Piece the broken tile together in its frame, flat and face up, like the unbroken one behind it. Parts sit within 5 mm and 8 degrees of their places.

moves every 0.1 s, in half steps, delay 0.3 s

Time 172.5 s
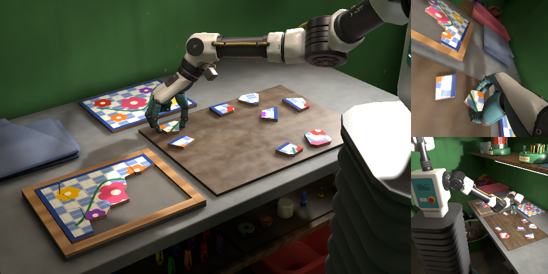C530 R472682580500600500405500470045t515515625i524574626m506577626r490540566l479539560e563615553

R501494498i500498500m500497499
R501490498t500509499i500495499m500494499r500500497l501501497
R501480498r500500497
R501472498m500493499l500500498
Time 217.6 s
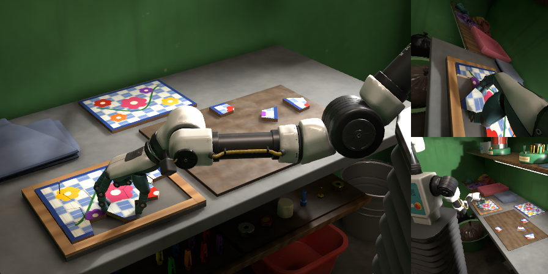C530 R453679489484599501401484505054t515512624i524582626m506580625r490543556l478542551e563628478

R499462497499502488500t500501500m500501500r500498506l500499503
R497460497498500479500r500499505l500499503
R499474497499500482500r500499503l501498506
R501488498r500498504
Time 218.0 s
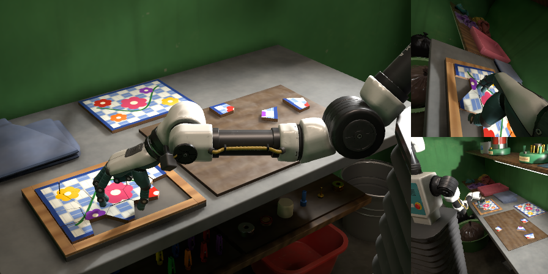C530 R453675489486599501401486506060t515508624i524584626m506583625r490542557l478541552e562627478

Rl500500503
Rr500499503l500500502
Rr500500502
hold
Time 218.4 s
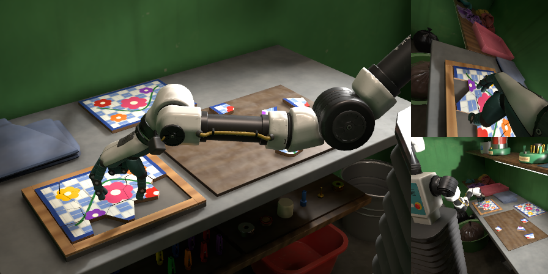C530 R453671489495600500400495506060t515509624i524584626m506583625r490539564l478540558e558624478

Rr500501501 B500501499
B503509493
R501496498 B508522482
B513535471
B518545463
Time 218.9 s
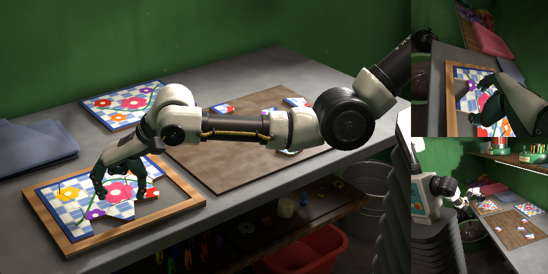C530 R453671489495600500400495506060t515509624i524584626m506583625r490540565l478539559e558624477

B519549460
B518546463
B515538469
B509524480
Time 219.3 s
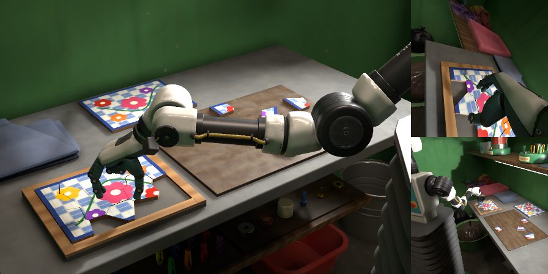C530 R450671487495600501401495515060t515509624i524584626m506583625r490540566l478539559e553623465

hold
hold
hold
hold
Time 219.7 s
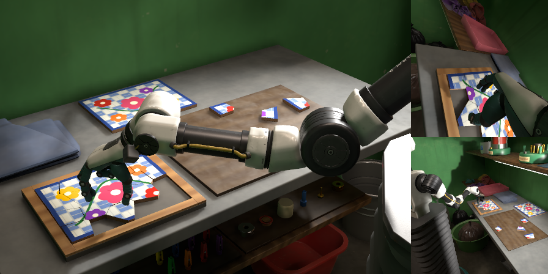C530 R446671486496600502403495523060t515509624i524584626m506583625r490540566l478539559e549624459

hold
hold
hold
hold
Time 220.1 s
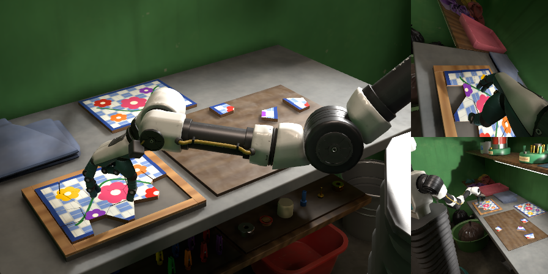C530 R448671488495600501403495523060t515509624i524584626m506583625r490540566l478539559e549623459

hold
hold
R506496501500498500500t500501500m500499500
R524492511500492500500t500503500i500499500m500498500
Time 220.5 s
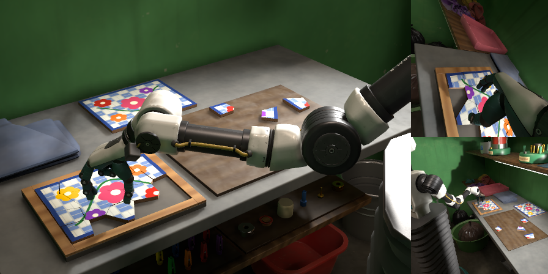C530 R447671487495600501403495523060t515509624i524584626m506583625r490540566l478539559e549624459

R549488528500484500500t500508500i499497500m500496500r500500498l501500498
R580488551501474498500t500502500i499500500m500499500r500500501l501500500
R602490565501466498500t500499500i500499500r500500501l500500501
R614492573499462497500
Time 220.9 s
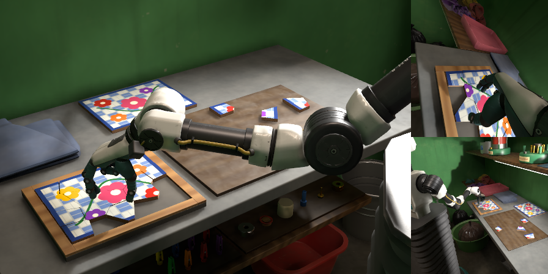C530 R450671489495600501402495519057t515511624i524584626m506582625r490540566l478539559e553627461

R613494570499462497500m500501500
R613496570499462497500
R613498570499460497500
R613498570499460497500
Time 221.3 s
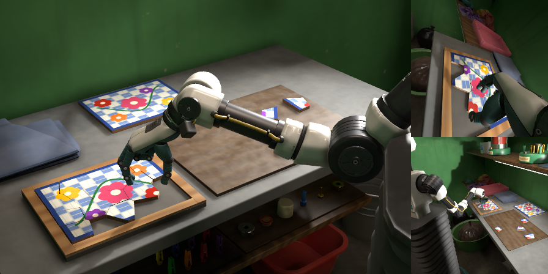C530 R471669503496600500400496496055t515512624i524582626m506582625r490540566l478539560e570637476

R613500570499462497500
R614500573499462497500
R614500573501462498500
R612500572501464498500
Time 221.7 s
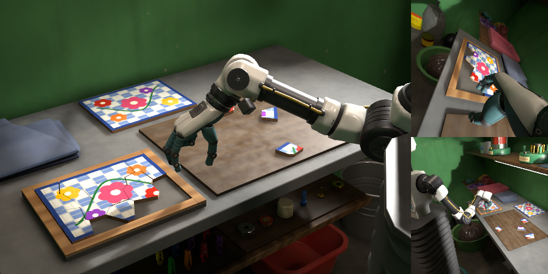C530 R497670520497600500406498465056t515512624i524582626m506582625r490540566l478539560e592635500

R612504572499464497500
R611504571499464497500
R609504570501462498500
R596506560501466498500
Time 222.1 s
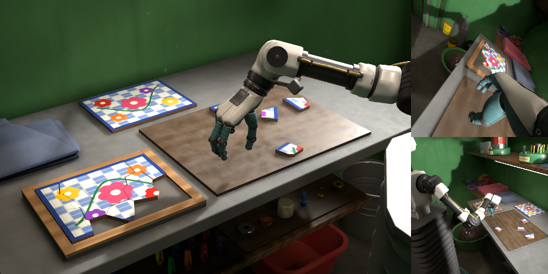C530 R518671534499600500418499443056t515512624i524582626m506582625r490540566l478539560e613619522

R577506548498474499500
R553506533498482499500
R533506519501488498500
R516504507
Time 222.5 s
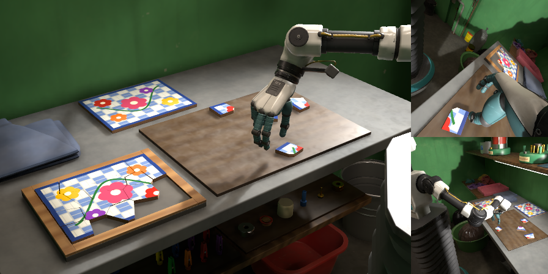C530 R541673549499600500436500423056t515512624i524582626m506582625r490540566l478539560e621604532

hold
hold
hold
hold
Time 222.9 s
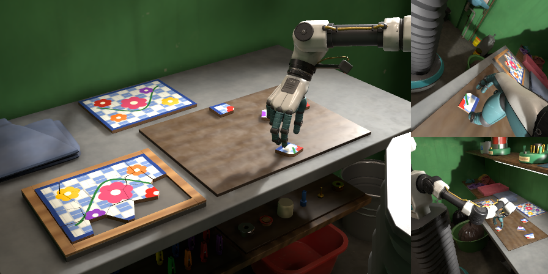C530 R546674552500600500440500420056t515512624i524582626m506582625r490540566l478539560e622602532

hold
R497498497
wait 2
R499496497
hold
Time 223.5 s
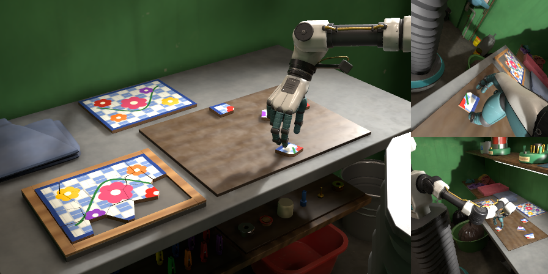C530 R546674552500600500440500420056t515512624i524582626m506582625r490540566l478539560e622603532

hold
R502518496
R503538497
R502538496
R499524497
R499512497
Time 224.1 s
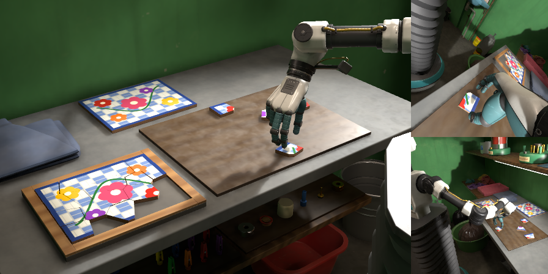C530 R546677552500600500440500420056t515512624i524582626m506582625r490540566l478539560e620606530

hold
hold
hold
Rt500512500i500489500m500488500
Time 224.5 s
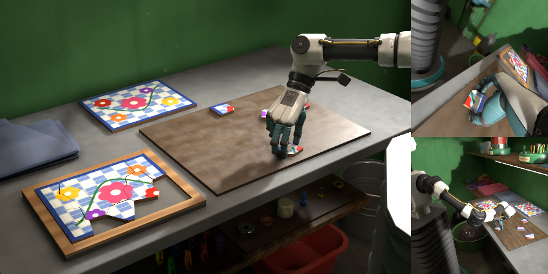C530 R546682552500600500440500420056t515512624i524582626m506582625r490540566l478539560e619610528

hold
Rt500511500i500487500m500488500
Rt500502499i500501499m500500499
Rt501508498i499500499m500499498r500500497l501500498
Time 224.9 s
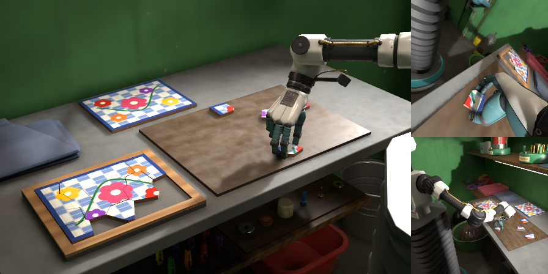C530 R546682552500600500440500420044t515517625i524575626m507575626r490540566l478539560e619610528

Rt501510498
R501494498t500510499i499496500m500495499r500500497l501500497
R501490498t500508499i500495499r500500497l501500497
R501482498r500500497
